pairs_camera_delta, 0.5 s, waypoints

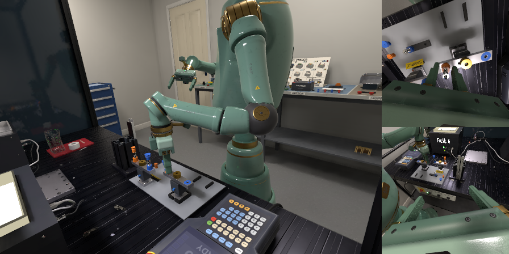R -57 -210 1073, -29 78 -55, -95 -15 28, 110. L -77 134 681, 9 94 33, 25 30 -92, 30. Base. Camera 450, -8 -94 -33

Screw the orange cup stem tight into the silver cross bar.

R: position x=+0 y=+0 z=+0 | L: position x=+1 y=+0 z=+0 rotation rx=-5.7 ry=-58.6 rz=-20.7 grip=-30 | base forward=+0 left=+0 turn_left=+0.0
